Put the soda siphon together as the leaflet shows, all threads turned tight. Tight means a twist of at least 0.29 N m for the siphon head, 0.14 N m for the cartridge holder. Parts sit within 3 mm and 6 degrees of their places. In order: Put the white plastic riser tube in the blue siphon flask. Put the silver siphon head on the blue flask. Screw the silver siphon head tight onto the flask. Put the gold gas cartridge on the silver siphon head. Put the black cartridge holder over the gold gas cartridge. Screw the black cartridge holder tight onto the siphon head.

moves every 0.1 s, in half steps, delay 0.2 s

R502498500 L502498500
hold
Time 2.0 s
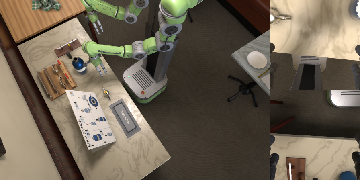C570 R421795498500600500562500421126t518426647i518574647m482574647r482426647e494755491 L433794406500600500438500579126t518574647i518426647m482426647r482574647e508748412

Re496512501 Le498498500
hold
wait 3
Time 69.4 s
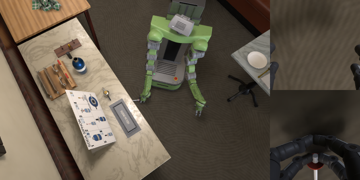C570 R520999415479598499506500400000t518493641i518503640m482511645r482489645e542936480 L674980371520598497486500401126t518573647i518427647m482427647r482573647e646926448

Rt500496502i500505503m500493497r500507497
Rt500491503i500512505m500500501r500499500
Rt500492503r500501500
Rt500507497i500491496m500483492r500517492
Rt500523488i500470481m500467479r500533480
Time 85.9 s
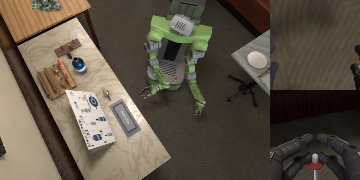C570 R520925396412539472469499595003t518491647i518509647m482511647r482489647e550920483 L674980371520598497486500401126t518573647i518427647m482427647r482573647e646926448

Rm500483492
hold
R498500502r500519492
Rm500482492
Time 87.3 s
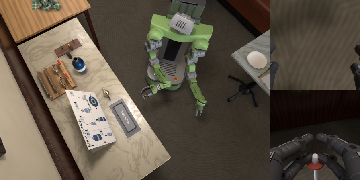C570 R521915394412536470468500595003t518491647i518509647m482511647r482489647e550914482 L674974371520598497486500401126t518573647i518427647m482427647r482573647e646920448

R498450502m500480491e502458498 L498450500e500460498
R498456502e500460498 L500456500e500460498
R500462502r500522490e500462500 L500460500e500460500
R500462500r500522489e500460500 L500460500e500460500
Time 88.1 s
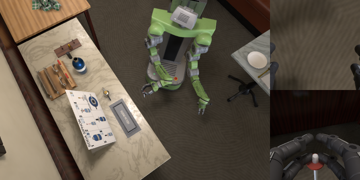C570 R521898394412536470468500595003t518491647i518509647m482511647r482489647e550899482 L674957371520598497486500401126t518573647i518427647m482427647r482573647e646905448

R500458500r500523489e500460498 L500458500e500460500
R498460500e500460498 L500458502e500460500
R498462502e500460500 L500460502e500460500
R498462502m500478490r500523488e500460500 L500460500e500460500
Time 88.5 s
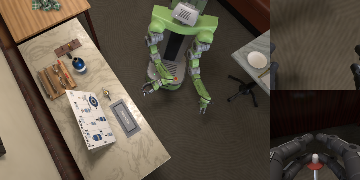C570 R521889394412536470468500595003t518491647i518509647m482511647r482489647e550891482 L674948371520598497486500401126t518573647i518427647m482427647r482573647e646896448

R500460502e500460500 L500460500e500460500
R500460502m500478489e500460498 L498460500e500460500
R500460502e500460498 L498460502e500460500
R498456500e500460498 L500456502e500460500
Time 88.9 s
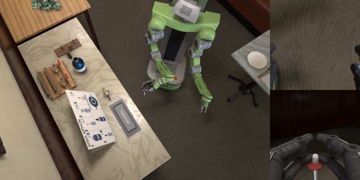C570 R521880394412536470468500595003t518491647i518509647m482511647r482489647e550880482 L674938371520598497486500401126t518573647i518427647m482427647r482573647e646886448

R498456500m500477489r500524488e500460498 L500456500e500460498
R498458502e500460498 L500458500e500460498
R500462502e500460500 L500460500e500460500
R500462502e500460500 L500460502e500460500
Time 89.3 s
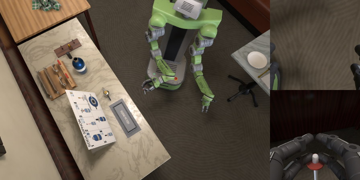C570 R521872394412536470468500595003t518491647i518509647m482511647r482489647e550873482 L674931371520598497486500401126t518573647i518427647m482427647r482573647e646879448

R500460502e500460498 L498458502e500460500
R498460502m500476488e500460498 L498460502e500462500
R498460500r500524487e500462498 L500458500e500462498
R498462500e500464498 L500460500e500462498
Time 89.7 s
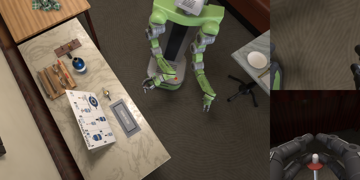C570 R521862394412536470468500595003t518491647i518509647m482511647r482489647e550863482 L674921371520598497486500401126t518573647i518427647m482427647r482573647e646869448

R500462502r500525487e500462500 L500462500e500462500
R500462502e500462500 L498462502e500462500
R498460502e500462498 L500458502e500462500
R498462502m500475488e500462500 L500462502e500462500
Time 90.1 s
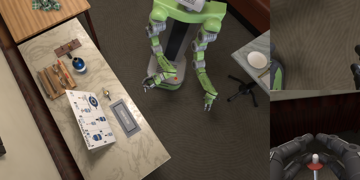C570 R521854394412536470468500595003t518491647i518509647m482511647r482490647e550855482 L674913371520598497486500401126t518573647i518427647m482427647r482573647e646860448

R498462502e500462500 L500462500e500462498
R500462502m500475487e500462498 L498462500e500462498
R500462502r500525487e500462498 L498460500e500462500
R500464502e500462500 L498462502e500462500
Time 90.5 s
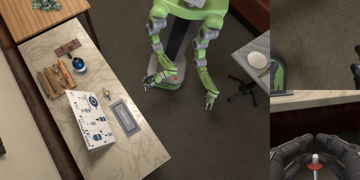C570 R521847394412536470468500595003t518491647i518509647m482511647r482490647e550848482 L674906371520598497486500401126t518573647i518427647m482427647r482573647e646854448

R498470502e500464500 L500468502e500464500
R498478502e500472500 L500478502e500470500
R498486502m500474487r500526487e500482500 L500484502e500482500
hold
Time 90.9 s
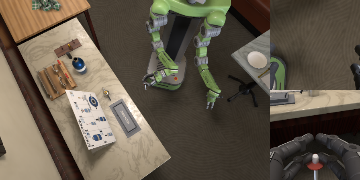C570 R521840394412536470468500595003t518491647i518509647m482511647r482490647e550839482 L674899371520598497486500401126t518573647i518427647m482427647r482573647e646845448

hold
Rm500474486
Rr500526486
hold
R500496502
R500494502e502496498 L498494500e500496498
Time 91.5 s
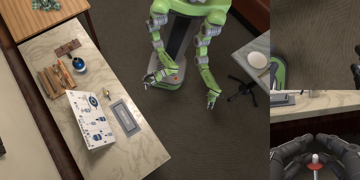C570 R521840394412536470468500595003t518491647i518509647m482511647r482489647e550838482 L674898371520598497486500401126t518573647i518427647m482427647r482573647e646844448

R498488500m500473486r500527486e500488498 L498488500e500488498
R498480500e500480498 L500478500e500480498
R498472502e500474498 L500470502e500474500
R500464502e500470498 L500464502e500468500
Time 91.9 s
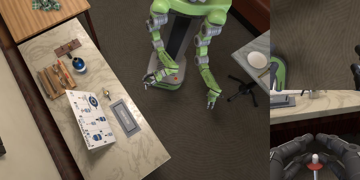C570 R521837394412536470468500595003t518491647i518509647m482511647r482489647e550836482 L674896371520598497486500401126t518573647i518427647m482427647r482573647e646842448

R500458502e502464498 L498458502e500464498
R498454502e502462498 L498454502e500462498
R498456502r500527485e500462498 L498456500e500462498
R498460502e500462498 L500460500e500462498
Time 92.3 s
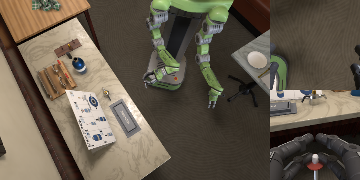C570 R521829394412536470468500595003t518491647i518509647m482511647r482489647e550829482 L674887371520598497486500401126t518573647i518427647m482427647r482573647e646834448

R500462502e500462500 L500460500e500462498
R500462502m500472485r500528485e500462500 L500460502e500462500
R498464502e500462500 L498462502e500462500
R498462502e500462498 L498460502e500462500
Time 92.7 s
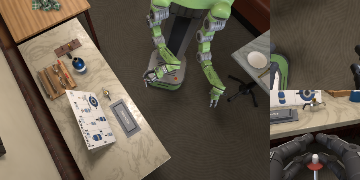C570 R521821394412536470468500595003t518491647i518509647m482511647r482489647e550823482 L674880371520598497486500401126t518573647i518427647m482427647r482573647e646828448

R498462502e500462498 L498460502e500462498
R498460502e500462498 L500460500e500462498
R498462502e500464498 L500462500e500464498
R500464502e500466498 L500464502e500466500
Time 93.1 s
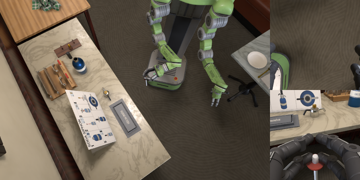C570 R521813394412536470468500595003t518491647i518509647m482511647r482490647e550814482 L674872371520598497486500401126t518573647i518427647m482427647r482573647e646820448

R500464502e500466498 L498464502e500466500
R498466502e500466500 L498464502e500466500
R498464502m500471485e500464498 L498462502e500464498
R498464502r500529484e500464500 L500464502e500464498
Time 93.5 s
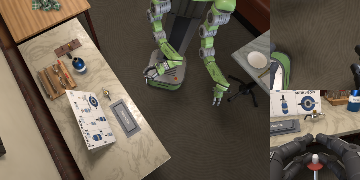C570 R521805394412536470468500595003t518491647i518509647m482511647r482490647e550805482 L674863371520598497486500401126t518573647i518427647m482427647r482573647e646811448

R498462502e500464498 L500462500e500464498
R498464502m500471484e500466498 L500464502e500464498
R500464502e502464498 L498462502e500464500
R500464502e500464500 L498464502e500464500
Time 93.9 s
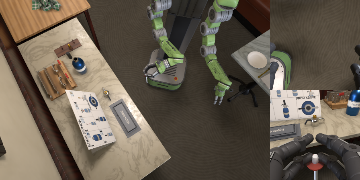C570 R521797394412536470468500595003t518491647i518509647m482510647r482489647e550797482 L674856371520598497486500401126t518573647i518427647m482427647r482573647e646803448

R498462502e500464500 L498462500e500464498
R498462502e500464498 L500460502e500464498
R498464502e500464498 L500462502e500464500
R498464502e500464500 L498464502e500464500
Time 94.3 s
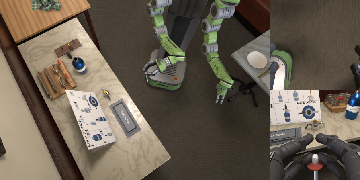C570 R521790394412536470468500595003t518491647i518509647m482510647r482489647e550792482 L674849371520598497486500401126t518573647i518427647m482427647r482573647e646797448

R498464502e500464500 L498462502e500464498
R498462502e500464498 L498462502e500464498
R500462502r500530484e500464498 L500462502e500464498
R500464502e500464498 L498464502e500464498
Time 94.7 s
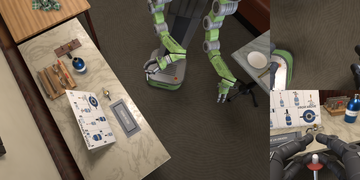C570 R521781394412536470468500595003t518491647i518509647m482510647r482489647e550782482 L674840371520598497486500401126t518573647i518427647m482427647r482573647e646788448

R499466504r500530483e500464500 L498464500e500464498
R499464504e500464500 L498462502e500464498
R498462502m500470483e502464498 L500460502e500464498
R498464502e502466498 L500464502e500464498
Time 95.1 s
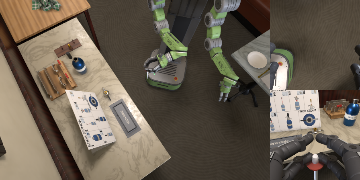C570 R521774394412536470468500595003t518491647i518509647m482510647r482490647e550774482 L674833371520598497486500401126t518573647i518427647m482427647r482573647e646780448

R498464502e500466498 L498464502e500466498
R498466502e500466498 L498464502e500466498
R498466502e500466498 L500464502e500466498
R498466502e500466498 L500466502e500466498
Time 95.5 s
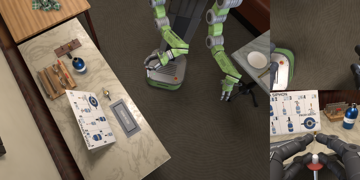C570 R521766394412536470468500595003t518491647i518509647m482510647r482490647e550767482 L674825371520598497486500401126t518573647i518427647m482427647r482573647e646772448

R500466502e500466498 L498466502e500466498
R500468502e500466500 L498466502e500466500
R499472504r500531483e500468500 L498472502e500468500
R499480504e498472502 L498480502e500472500
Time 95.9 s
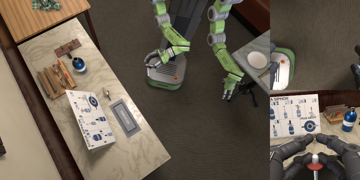C570 R521760394412536470468500595003t518491647i518509647m482510647r482490647e550761482 L674819371520598497486500401126t518573647i518427647m482427647r482573647e646767448

R498488502r500531482 L498486502
Rm500470482e500494498 Le500494498
hold
hold
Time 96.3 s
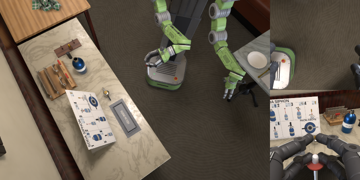C570 R521757394412536470468500595003t518491647i518509647m482510647r482490647e550756482 L674815371520598497486500401126t518573647i518427647m482427647r482573647e646761448

L500498502
hold
Rm500470482 B501498500
B505492499
B511481497
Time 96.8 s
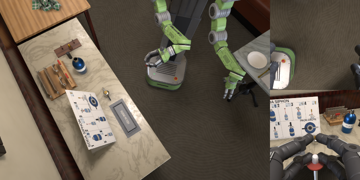C570 R521757394412535470468500595003t518491647i518509647m482510646r482490647e550756482 L674816371520598497486500401126t518573647i518427647m482427647r482573647e645761448

B517469496
B523459495
B528452494
Rm500469482 B531447493
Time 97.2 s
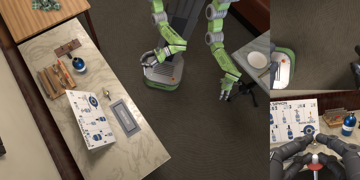C570 R511756392411535471468500595003t518491647i518509647m482510646r482490647e542756481 L664816368519598497485500401126t518573647i518427647m482427647r482573647e637761446

Rr500532481 B531445492
B531445492
B530448493
B527453494
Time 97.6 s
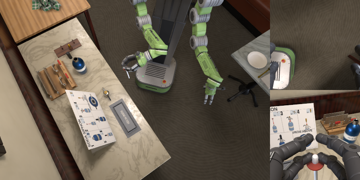C570 R477757386411536473471500596003t518491647i518509647m482510646r482490647e510756474 L630815358520598497482500402126t518573647i518427647m482427647r482573647e604761436

B522460495
B517469496
B512480497
hold
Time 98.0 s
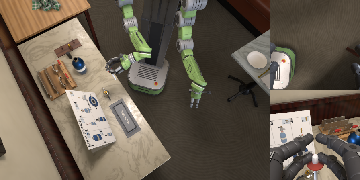C570 R457757383410536474472500596003t518491647i518509647m482510646r482490647e493756470 L609815353520598496481500402126t518573647i518427647m482427647r482573647e587761432

hold
hold
hold
hold
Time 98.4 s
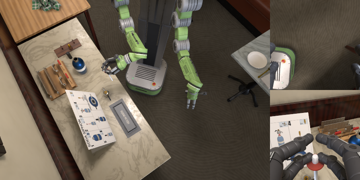C570 R454757382410536474473500596003t518491647i518509647m482510646r482490647e488756469 L606815352520598496481500402126t518573647i518427647m482427647r482573647e581761430

hold
Rr500532480
hold
hold
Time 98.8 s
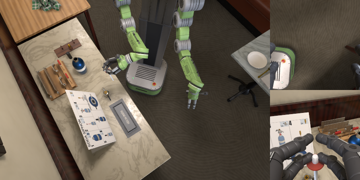C570 R454757382410536474473500596003t518491647i518509647m482510646r482490647e488756469 L606815351520598496481500402126t518573647i518427647m482427647r482573647e581761430

hold
hold
hold
Rr500532481
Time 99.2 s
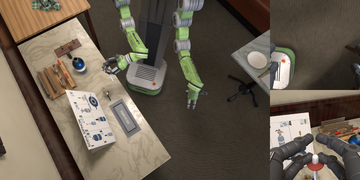C570 R454757382410535474473500596003t518491647i518509647m482510646r482490646e488756469 L606815352519598496481500402126t518573647i518427647m482427647r482573647e581761430

hold
Rm500468482
hold
hold
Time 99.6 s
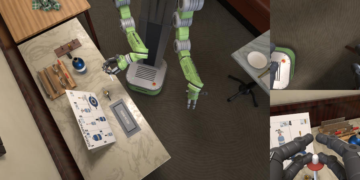C570 R454757382410536474473500596003t518491647i518509647m482510646r482490646e488756469 L606815351519598496481500402126t518573647i518427647m482427647r482573647e581761430

R485492514500504500500
R464486524500510498500
R439476538502518498500r500533480
R419468551502524498500
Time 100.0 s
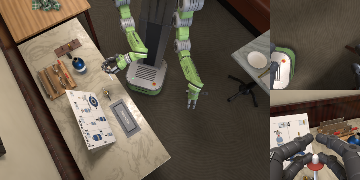C570 R452756384410536476475500597003t518491647i518509647m482510647r482490646e487756469 L606815351519598496481500402126t518573647i518427647m482427647r482573647e581761430

R408466557502528498500m500468481
R407464560500530500500
R407464560501530504500
R407464560501528504500
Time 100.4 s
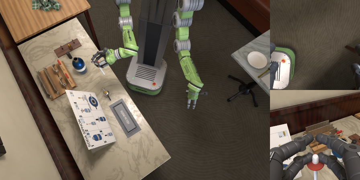C570 R432749396407538495495499600003t518491647i518509647m482510647r482490646e484754471 L606815352519598496481500402126t518573647i518427647m482427647r482573647e581761430

R405462560501528506500
R405462562502528508500
R407464562502528510500
R409466559501528512500
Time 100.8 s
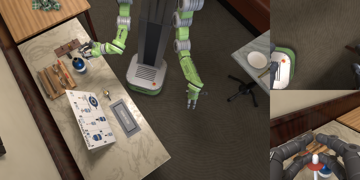C570 R412741409407534515515499599003t518491647i518509647m482510647r482490646e481752469 L606815351519598496481500402126t518573647i518427647m482427647r482573647e581761430

R416476554501524512500m500467481
R430490544501520512500
R459506528
R486516511
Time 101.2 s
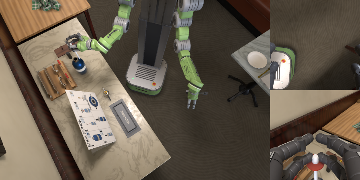C570 R396736420409528530531500595003t518491647i518509647m482510647r482490646e478752467 L606815351519598496481500402126t518573647i518427647m482427647r482573647e581761430

R500514502
hold
Rm500467480
hold
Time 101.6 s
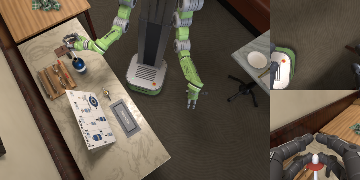C570 R393739422409526533534500594003t518491647i518509647m482510647r482490646e477753467 L606815352520598496481500402126t518573647i518427647m482427647r482573647e581761430

hold
hold
R499500504
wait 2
R501498504
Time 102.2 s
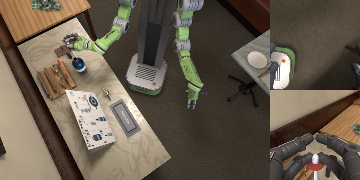C570 R393739422409526533534500594003t518491647i518509647m482510647r482490646e477753467 L606815351520598496481500402126t518573647i518427647m482427647r482573647e581761430

Rr500533481
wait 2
R488502503
R476508503
R480528504
R489550505
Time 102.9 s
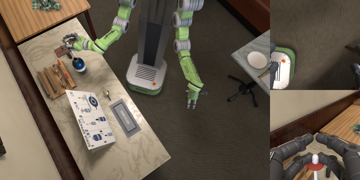C570 R391739422409526533534500594003t518491647i518509647m482510647r482490647e476753467 L606815352519598496481500402126t518573647i518427647m482427647r482573647e581761430

R497566503502500502500m500466480
R500574502
R500582502500500500500m500466479
R500590502
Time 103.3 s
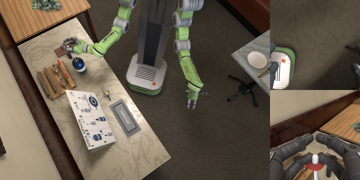C570 R389750423409525533534499594003t518491647i518509647m482510647r482490647e477756469 L606815352520598496481500402126t518573647i518427647m482427647r482573647e581761430

R500592502
R500592502
R500582502
R500568502
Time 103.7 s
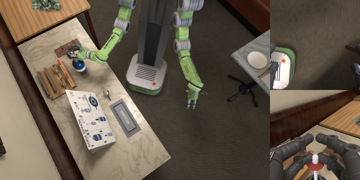C570 R389772423409525534534499594003t518491647i518509647m482510647r482490647e478761472 L606815352520598496481500402126t518573647i518427647m482427647r482573647e581761430

R500550502
R500534502
R501522504
R500516502
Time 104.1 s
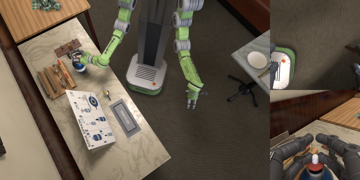C570 R389784423409525533534499594003t518491647i518509647m482510647r482490647e478763472 L606815351520598496481500402126t518573647i518427647m482427647r482573647e581761430

R500508502r500533480
R500502502
hold
hold
